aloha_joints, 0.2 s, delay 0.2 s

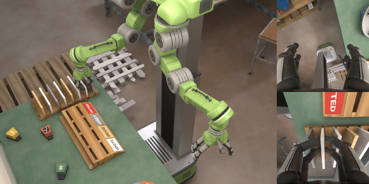R joints -7 -47 75 75 39 -130 53, 370 -196 86, 0 -14 -99, 100 -1 0, 3, tips 18 -10 145, 18 9 146, -18 9 146, -18 -10 146. L joints 82 -27 96 46 65 -154 139, 135 578 217, 0 0 -100, 91 -41 0, 126, tips 18 74 147, 18 -74 147, -18 -74 147, -18 74 147. Torso joints 814. Base. Camera 776 1119 1447, -34 -59 -73, -85 53 -4
[1.431, -0.476, 1.674, 0.806, 1.138, -2.687, 2.429, 1.00, 0.018, 0.074, 0.147, 0.018, -0.074, 0.147, -0.018, -0.074, 0.147, -0.018, 0.074, 0.147, -0.123, -0.826, 1.301, 1.316, 0.676, -2.268, 0.918, 0.02, 0.018, -0.010, 0.145, 0.018, 0.009, 0.146, -0.018, 0.009, 0.146, -0.018, -0.010, 0.146, 0.814, 0.000, 0.000, 0.000]

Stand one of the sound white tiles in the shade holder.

[1.431, -0.474, 1.673, 0.805, 1.137, -2.686, 2.429, 1.00, 0.018, 0.074, 0.147, 0.018, -0.074, 0.147, -0.018, -0.074, 0.147, -0.018, 0.074, 0.147, -0.186, -0.899, 1.521, 1.262, 0.839, -2.423, 1.102, 0.00, 0.018, 0.012, 0.133, 0.018, -0.025, 0.124, -0.018, -0.025, 0.124, -0.018, 0.024, 0.124, 0.815, 0.000, 0.000, 0.000]
